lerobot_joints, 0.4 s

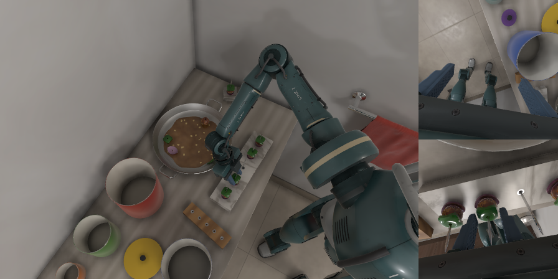R joints 27 99 -62 119 -73 62 -111, 228 -377 74, -23 35 -91, -85 -53 1, 38. L joints 98 9 -82 76 96 -101 69, 480 -11 302, 0 0 -100, 0 -100 0, 110. Torso joints 479. Base. Camera 474 -89 1083, -20 -41 -89, -91 42 1
{"right_j1.pos": 26.9, "right_j2.pos": 98.8, "right_j3.pos": -62.1, "right_j4.pos": 119.0, "right_j5.pos": -73.2, "right_j6.pos": 62.0, "right_j7.pos": -110.8, "right_grip.pos": 35, "left_j1.pos": 98.1, "left_j2.pos": 8.6, "left_j3.pos": -81.7, "left_j4.pos": 76.3, "left_j5.pos": 95.7, "left_j6.pos": -101.1, "left_j7.pos": 68.9, "left_grip.pos": 100, "t1.pos": 479.3, "forward.pos": 0.0, "left.pos": 0.0, "turn_left.pos": 0.0}

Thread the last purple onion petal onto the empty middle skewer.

{"right_j1.pos": 27.5, "right_j2.pos": 99.4, "right_j3.pos": -61.4, "right_j4.pos": 118.0, "right_j5.pos": -71.8, "right_j6.pos": 63.6, "right_j7.pos": -112.2, "right_grip.pos": 35, "left_j1.pos": 98.1, "left_j2.pos": 8.6, "left_j3.pos": -81.7, "left_j4.pos": 76.3, "left_j5.pos": 95.7, "left_j6.pos": -101.1, "left_j7.pos": 69.0, "left_grip.pos": 100, "t1.pos": 479.3, "forward.pos": 0.1, "left.pos": 0.3, "turn_left.pos": 0.0}
